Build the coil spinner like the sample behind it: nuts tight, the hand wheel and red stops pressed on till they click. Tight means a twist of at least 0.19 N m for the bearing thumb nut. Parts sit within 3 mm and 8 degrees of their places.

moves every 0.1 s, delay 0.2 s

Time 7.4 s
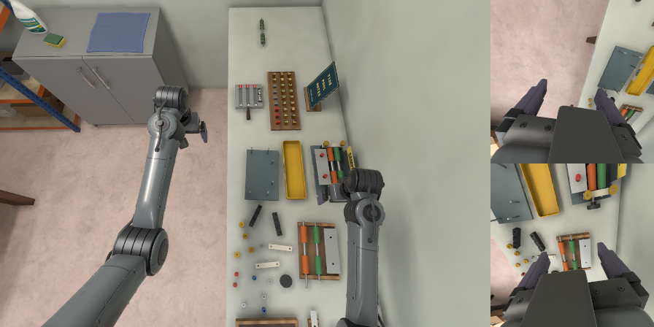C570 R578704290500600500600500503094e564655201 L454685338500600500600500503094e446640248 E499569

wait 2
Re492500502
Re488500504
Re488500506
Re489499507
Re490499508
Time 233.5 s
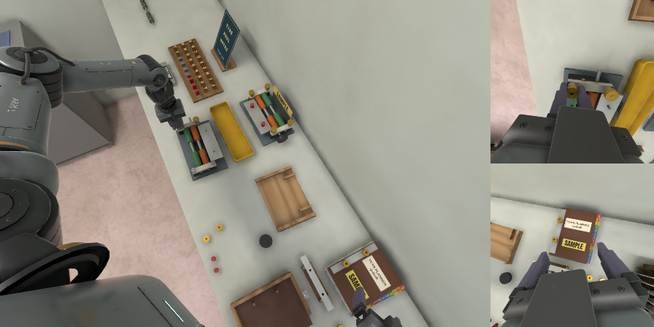C568 R587678220538582543575500434094e495641147 L433709372500600500595500533022e399590328 E542569

L500502500501548500500e505495505
L500502500501553500500
L500502500500554500500
L500502500501554500500
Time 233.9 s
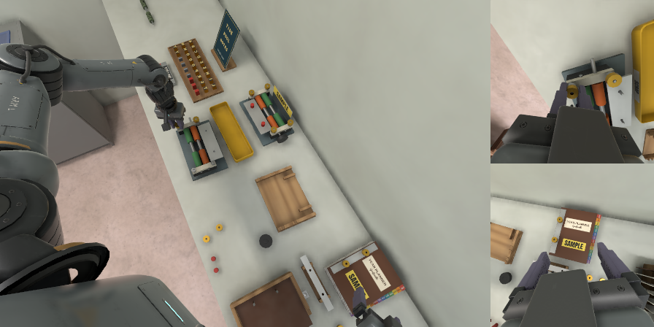C568 R587678220538582543575500434094e495641147 L433709372500600500598500480022e400589329 E542569

L500502500501554500500
L500502500500554500500
L500502500500554500500e506495504
L500502500501554500500
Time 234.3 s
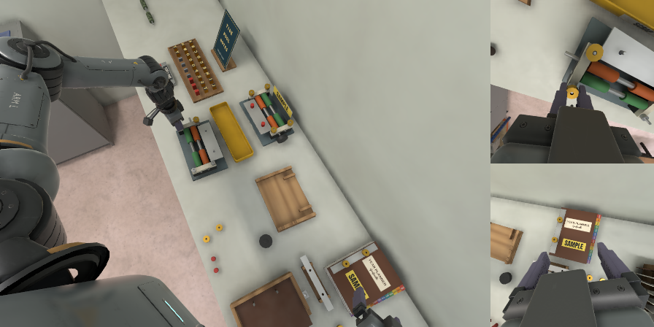C568 R587678220538582543575500434094e495641147 L433709372500600500552500415022e401587330 E542569

L500502500501554500500
L500501500500554500500
L500501500500553500500
L500501500501554500500e506494505
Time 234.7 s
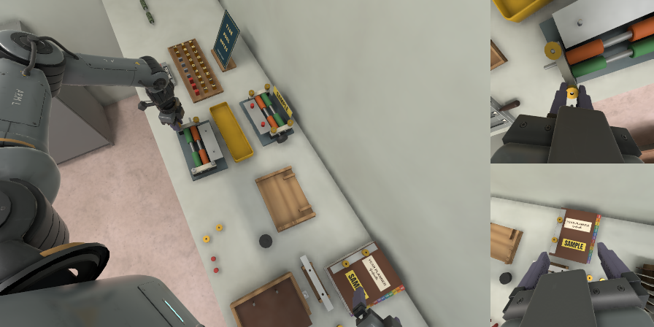C568 R587678220538582543575500434094e495641147 L433709372500600500474500403022e402585331 E542569

L500501500501554500500
L500501500500554500500e502500501
L500501500500553500500
L500501500501553500500
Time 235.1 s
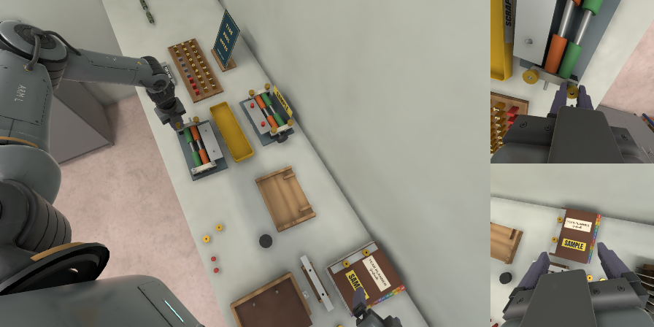C568 R587678220538582543575500434094e495641147 L433709372500600500412500453022e404582332 E542569

L500501500500554500500e500502500
L500501500500554500500
L500501500500553500500e499501499
L500501500500553500500
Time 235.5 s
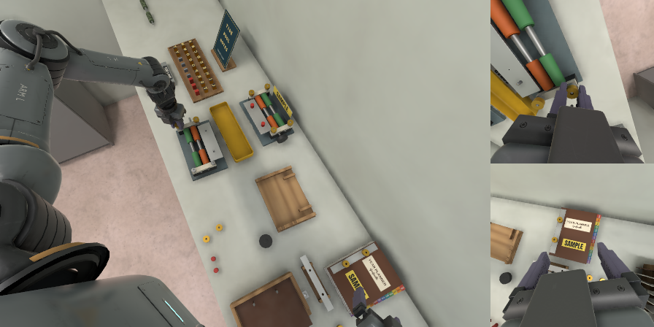C568 R587678220538582543575500434094e495641147 L433709372500600500405500532022e405582332 E542569

L500501500500553500500e500501500
L500501500500553500500
L500501500500553500500e500501500
L500501500500554500500
